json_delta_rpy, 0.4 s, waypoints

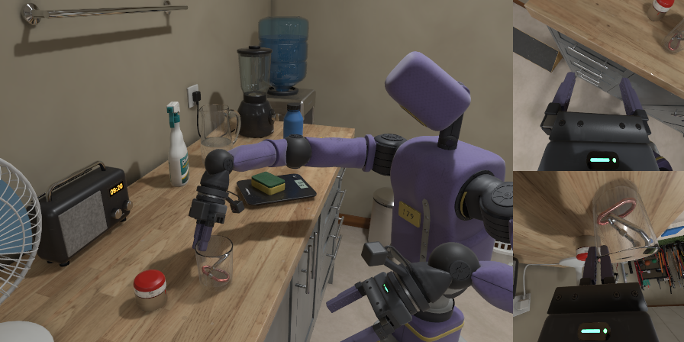R 562 -145 994, 41 34 -85, -58 82 5, 6. L 449 199 1035, 79 -30 -54, -36 -93 0, 68. Camera 743 546 1475, -38 -83 -40, -91 42 -1

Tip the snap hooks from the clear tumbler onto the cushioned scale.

{"right": {"position": {"x": -5.9, "y": -9.3, "z": 23.9}, "rotation": {"roll": -0.6, "pitch": -0.8, "yaw": -0.4}, "grip": 0.00}, "left": {"position": {"x": 0.3, "y": 0.3, "z": -0.2}}}
